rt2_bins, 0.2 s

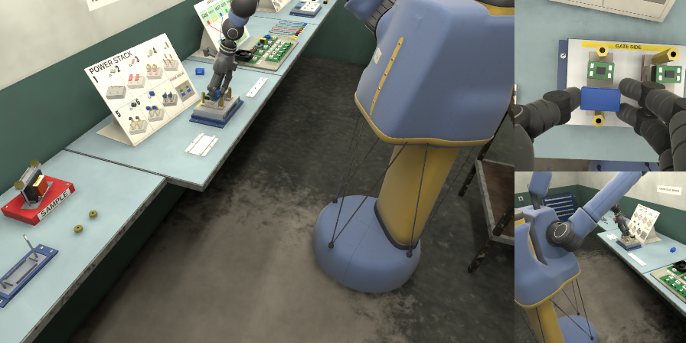R 758 -108 931, 26 -13 -96, -44 -90 0, 37, tips 0 -30 177, 15 29 178, -15 29 178. Base. Camera 751 1184 1579, -10 -77 -63, -99 11 3

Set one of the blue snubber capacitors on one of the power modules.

0 128 129 125 128 128 128 219 128 128 128 128 128 128 128 128 128 128 128 128
